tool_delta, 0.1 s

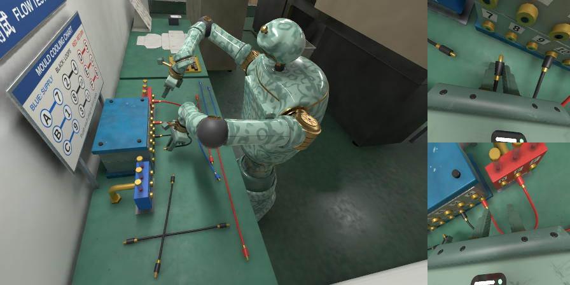R -195 583 849, -46 89 5, 10 0 99, 34. L -146 712 604, -43 88 -17, -36 0 93, 17. Base. Camera 790, 6 74 67, 100 -9 0

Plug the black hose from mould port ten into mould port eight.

R500500500 L505509518491501515483 B500500500
